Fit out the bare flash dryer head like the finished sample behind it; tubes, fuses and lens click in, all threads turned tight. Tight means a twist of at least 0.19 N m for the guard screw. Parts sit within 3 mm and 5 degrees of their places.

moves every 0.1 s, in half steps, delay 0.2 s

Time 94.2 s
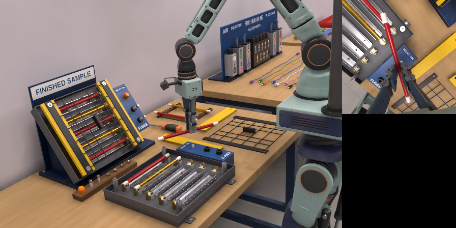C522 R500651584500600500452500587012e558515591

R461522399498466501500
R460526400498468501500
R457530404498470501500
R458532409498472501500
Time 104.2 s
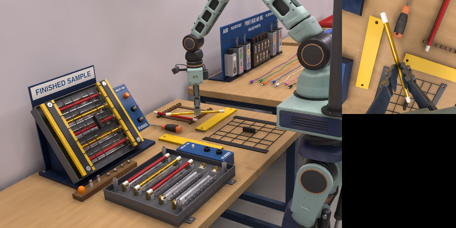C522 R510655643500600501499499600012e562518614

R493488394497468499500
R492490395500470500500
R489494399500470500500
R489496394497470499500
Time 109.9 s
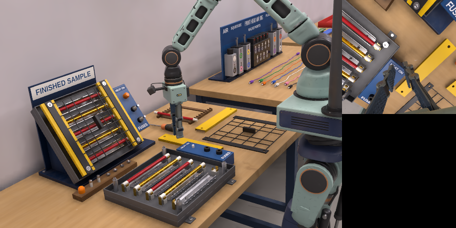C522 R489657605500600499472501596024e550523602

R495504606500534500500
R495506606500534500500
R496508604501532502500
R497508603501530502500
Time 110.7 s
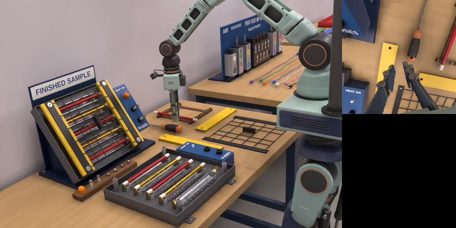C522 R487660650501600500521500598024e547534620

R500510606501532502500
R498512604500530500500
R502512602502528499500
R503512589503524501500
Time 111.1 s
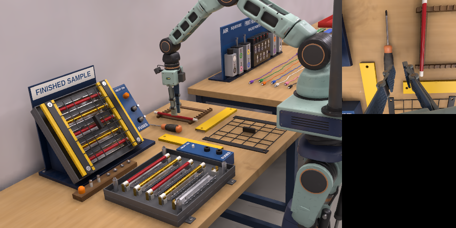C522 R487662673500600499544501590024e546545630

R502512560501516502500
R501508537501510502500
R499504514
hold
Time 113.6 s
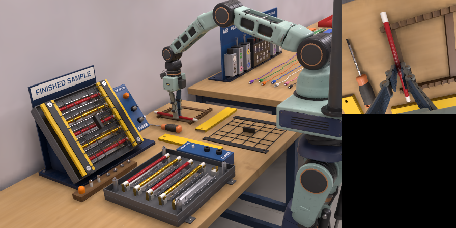C522 R488675690500600500558500581012e544560639

R523458453500492500500
R538462428499488498500
R543462413499484498500
R540464409499482498500
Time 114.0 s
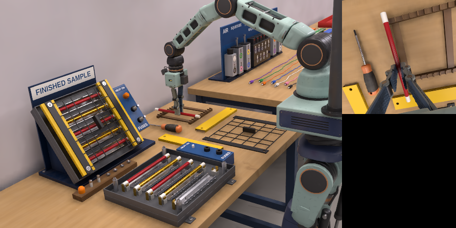C522 R493667681499600500554500584012e547546633

R539468408499482498500
R537468404499480498500
R533468402499480498500
R529470402499478498500
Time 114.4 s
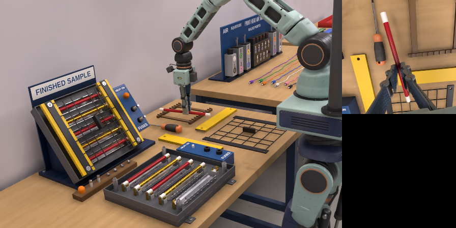C522 R501660661499600501541500591012e554529622

R526474402499476498500
R521476400499476498500
R518476400498474497500
R514478397499472498500
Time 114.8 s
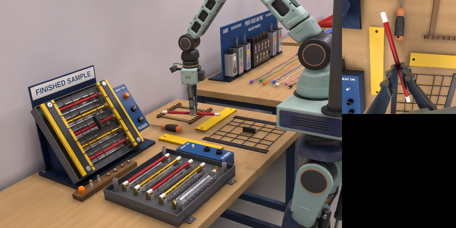C522 R507653636500600501523499597012e560518611

R510482398497470499500
R507486397497470499500
R501490398499468498500
R497494396499468498500
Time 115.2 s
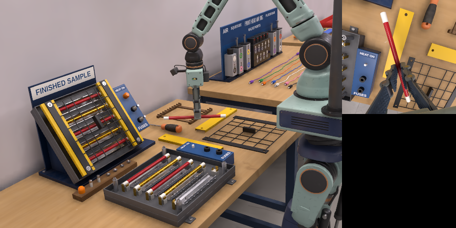C522 R509650616500600500503500600012e565512601

R496498394499466498500
R493502394500464500500
R491506393498464501500
R490508396497466499500
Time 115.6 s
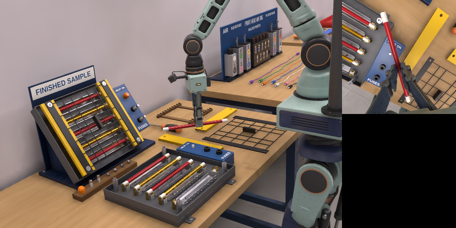C522 R508649593501600500477500597012e564511593

R490512396497466499500
R491516398500466500500
R489518399500466500500
R491520398498466501500
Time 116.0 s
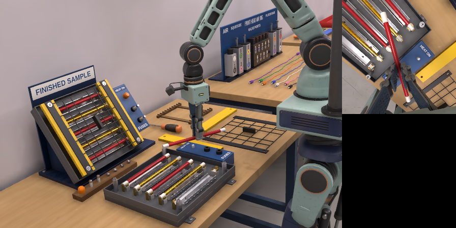C522 R506652570501600500452500588012e559513585

R492522395498464501500
R494524398498466501500
R496528402498468501500
R498530405498470501500
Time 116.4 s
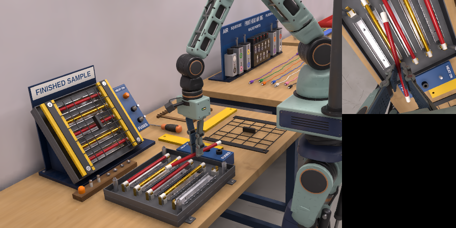C522 R504656548501600500431501573012e552518576

R502528426500478500500
R503522456500486500500
R502514480
hold
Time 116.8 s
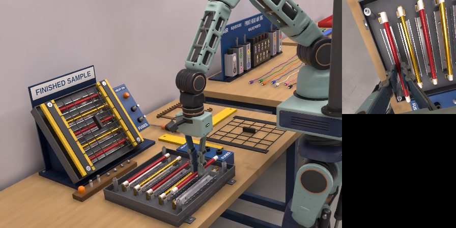C522 R504663532501600501420501560012e547525568

hold
hold
R500512500
R497526499498500501500
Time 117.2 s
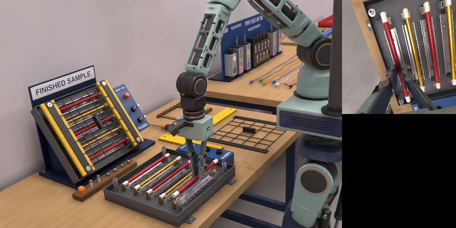C522 R504663531501600500419501559012e547525567

R497528499
R500520500
R501516502
R501516502
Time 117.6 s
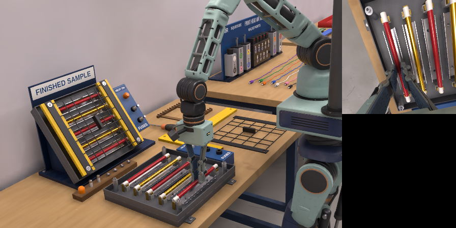C522 R504668531501600500419501559012e544528566

R500516500
R500522500
R500524500
hold
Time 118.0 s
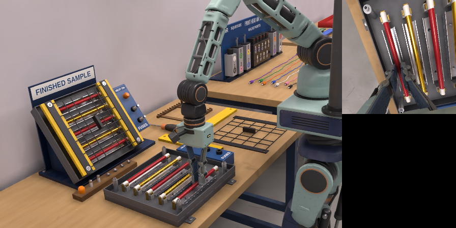C522 R504669531500600500419501559012e543529566

hold
R500510500
R500498500
R500496500
hold
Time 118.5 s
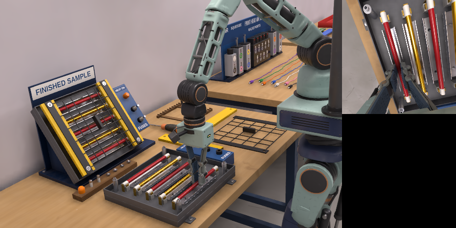C522 R504669531501600500419501559012e544528566

hold
R500496500500500500510
R500496500500500500508
hold
hold
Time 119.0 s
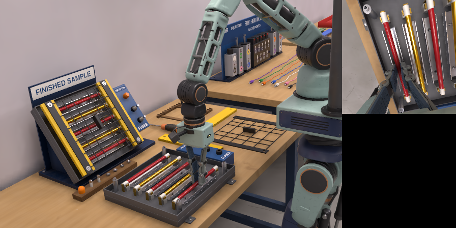C522 R504669531500600500419500559018e544528566

R501490502
R500472504
R498464523500510500500
R495470553500524500500
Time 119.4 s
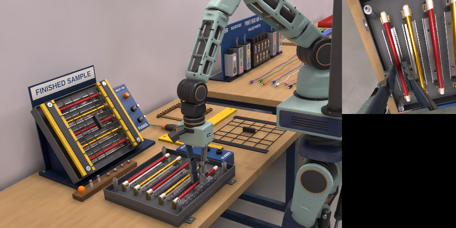C522 R504667532501600500419501559020e546526567

R494480579499532498540
R496484592499536498540
R495484595502536499540
R497486594502536499540
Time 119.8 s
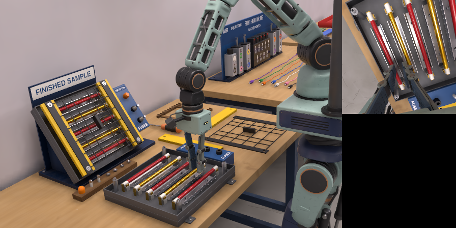C522 R503661544501600499432501573022e550521575

R498488595500536500532
R497488598500536500500
R499490597502536499500
R501492598502536499500
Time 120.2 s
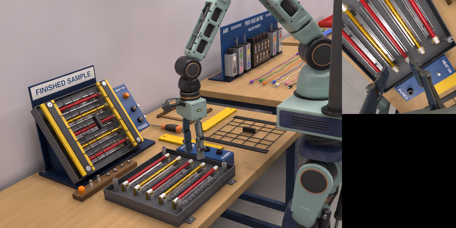C522 R502658565500600499454501589070e554517585

R504494598500536500500
R505496596500536500500
R504498594502536499500
R502502588503536501500
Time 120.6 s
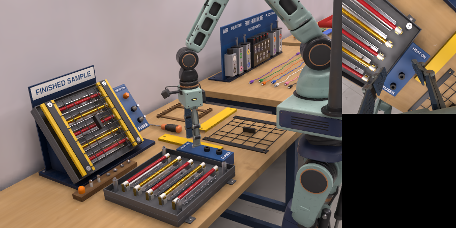C522 R503656587500600499480501598070e557516593

R505506581501534502500
R507510576500536500500
R505514565502536499500
R504518552502536499500
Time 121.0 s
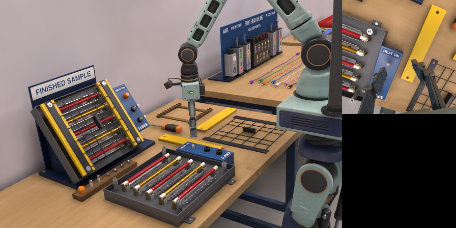C522 R504657606500600499507501600070e557516600

R502520541501536502500
R501522532501536502500
R499524524502536499500
R495526515502536499500
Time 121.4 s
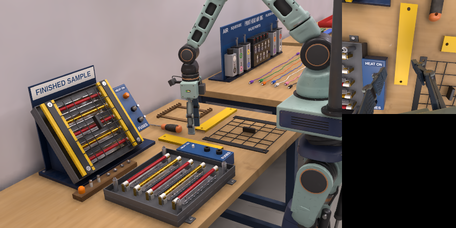C522 R505661617500600499534501594070e554519602

R494526509500532500500
R493524504500522500500
R497516502500512500500
R500506500
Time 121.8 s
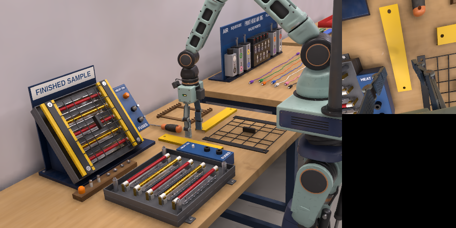C522 R504666620500600500557500582070e550523602

hold
R500500500
hold
hold
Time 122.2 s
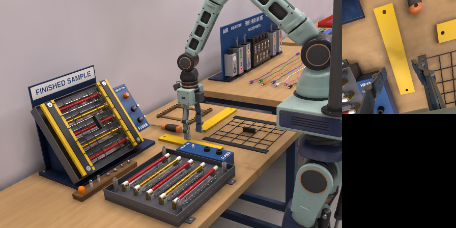C522 R504668620500600500559500581070e549524603

R500516500
R500532500
R500540500
R500538500
R500526500
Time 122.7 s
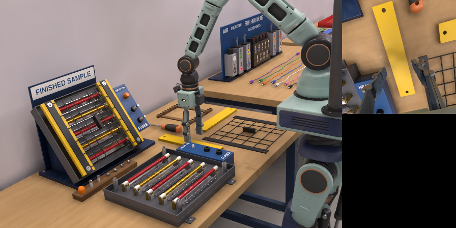C522 R504672620500600500559500581070e546527604

R500516500
R500508500
hold
hold
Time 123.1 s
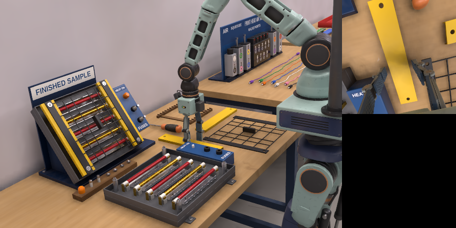C522 R504677620500600500559500581070e544530605

R500500500500500500475
hold
hold
hold
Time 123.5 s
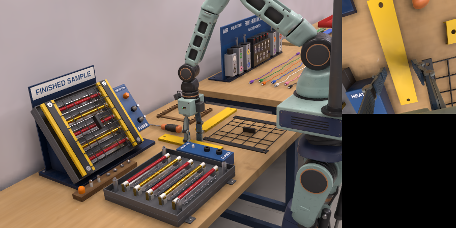C522 R504678620500600500559500581066e544530605

hold
hold
R500500500500500500493
R500500500500500500504
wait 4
R507480500
R516458499
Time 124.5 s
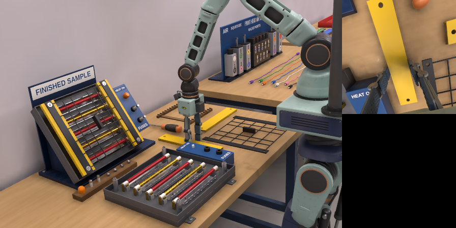C522 R504678620500600500559500581052e544530605

R540442492
R558438480
R550438455
R525440430
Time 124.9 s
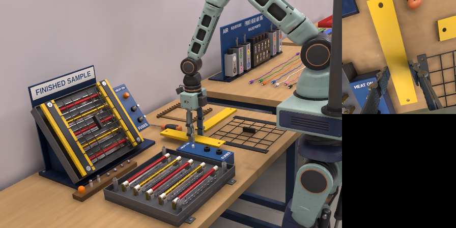C522 R510668619500600500559500581052e553520602

R496450413
R477460406
R464472407
R457478407
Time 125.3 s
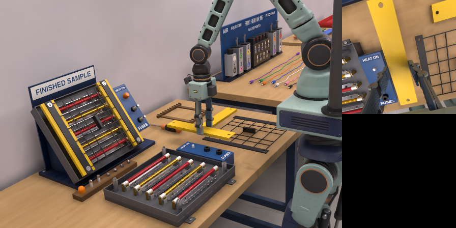C522 R513656603500600500559500581052e561512590

R451484406
R450488407
R448490408
R446492409
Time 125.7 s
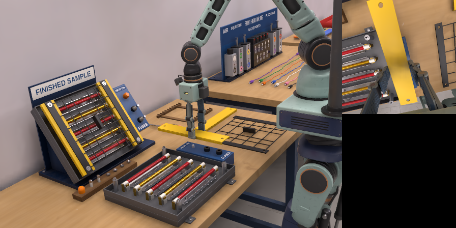C522 R504652583501600500559500581052e558514580

R449496409
R449498409
R447500410
R447502410498500501500
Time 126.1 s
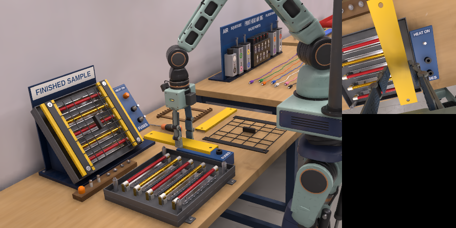C522 R492651563501600500559499581052e553519571

R449504409
R451506408
R452508407
R453512409
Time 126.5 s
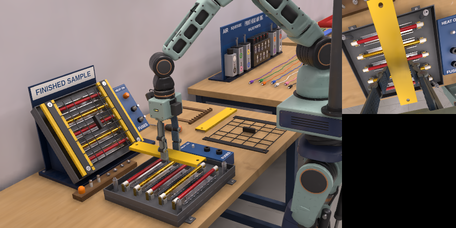C522 R481652543501600500559500581052e546528561

R455514408
R461516414
R471518433
R483518457
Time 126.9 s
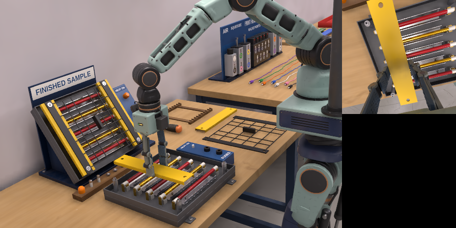C522 R471655523501600500559499581052e540540551

R492512479
hold
hold
hold
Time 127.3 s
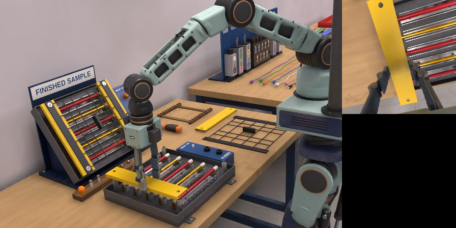C522 R468658515501600500559500581052e538546548

R499514503
R498528504
R497528502
R498518501
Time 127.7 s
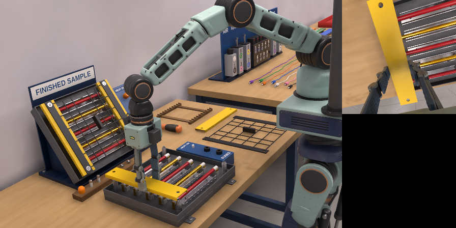C522 R468660515500600499559500581052e537547548

R502514499
R502514499
hold
hold
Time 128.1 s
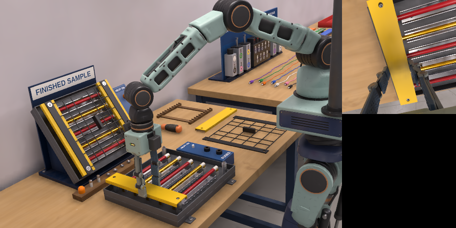C522 R467663515500600499559501581052e536549547

R502508499
R502504499
hold
R501502497
hold
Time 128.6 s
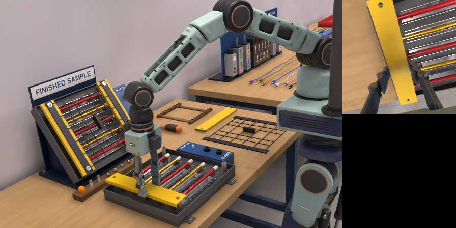C522 R467663515500600499559500581052e536549547

R500502500
R499502503
R502502503
hold
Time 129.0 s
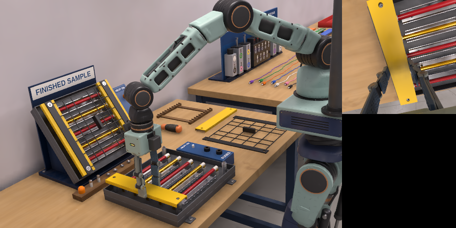C522 R467663515500600499559500581052e536549547

R503502501
R503502498
R502502496
R500502496
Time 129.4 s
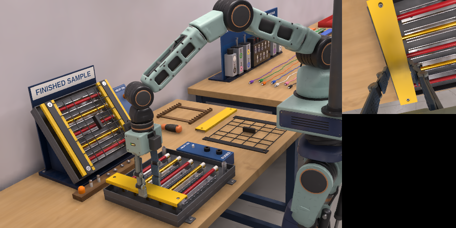C522 R467663515500600499559500581052e536548547

R496500498
R495500503
hold
hold
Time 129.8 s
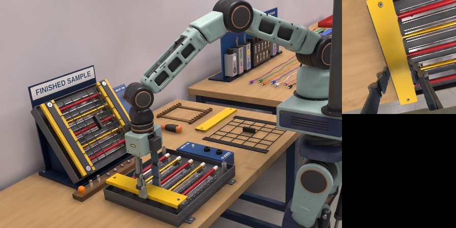C522 R467664515501600500559500581052e536549547

R501500502
R501504502
R500506500
R500504500
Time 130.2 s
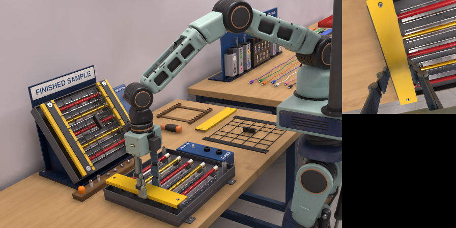C522 R467664515500600499559500581052e536549547

hold
hold
R500502500500500500510
hold
hold
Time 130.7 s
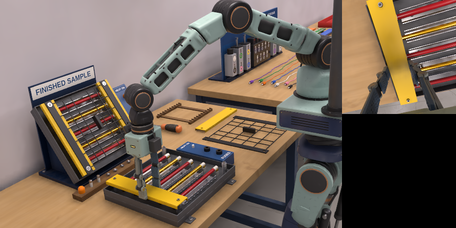C522 R467665515501600499559500581052e536549547

hold
R501488502
R502468503
R510458527500508500500
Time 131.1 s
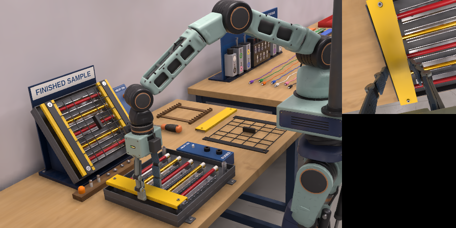C522 R467665515501600499559500581062e536549548

R523466564500520500500
R531474592500528500500
R535482603500530500500
R537488606502532499500
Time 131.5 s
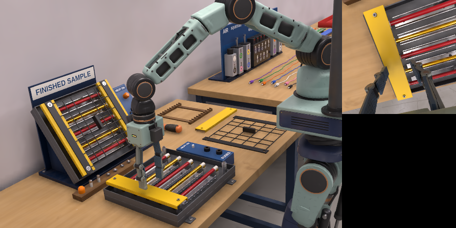C522 R471657524500600499566501575062e540538553

R538490603502532499500
R537492606502532499500
R537496602499532498500
R537498606501532497500e520472532
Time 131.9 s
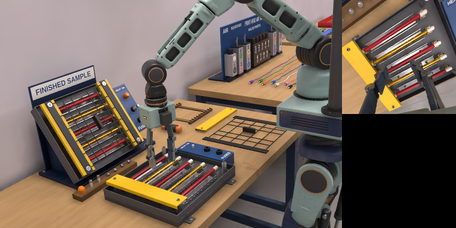C522 R479654547499600499582501557062e546527563

R539500605502532499500
R539502601502532499500
R537502602502532499500
R539506605502532499500
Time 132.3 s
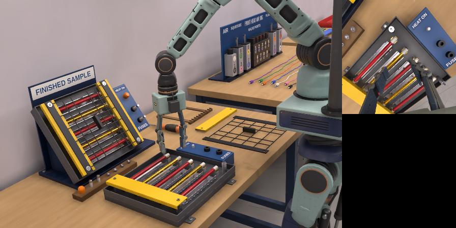C522 R487654570499600499594501535062e550521571

R541508604500532500500
R541510601499532498500
R540512602502530499500
R538514599502530499500
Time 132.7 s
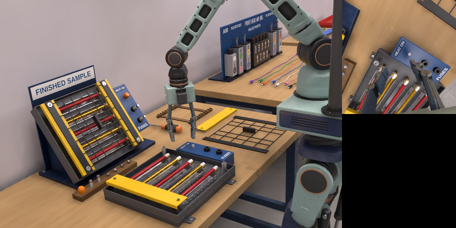C522 R496655592499600499599501511062e552518580

R541516601502530499500
R541518601500528500500
R541518601500526500500
R541518601502528499500
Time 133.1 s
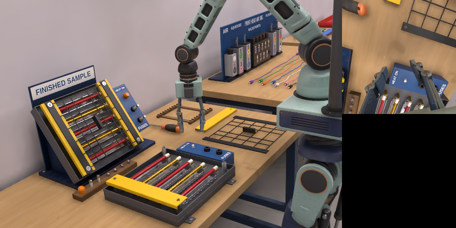C522 R505659615500600499599500488062e552519590

R540518600502526499500
R540518602502526499500
R539514601500524500500
R540514602500524500500
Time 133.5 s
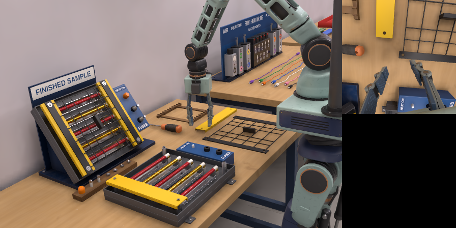C522 R514663637500600500595500468062e552522602

R538512603502524499500
R538510603502524499500
R536508600501522502500
R532508591501518502500
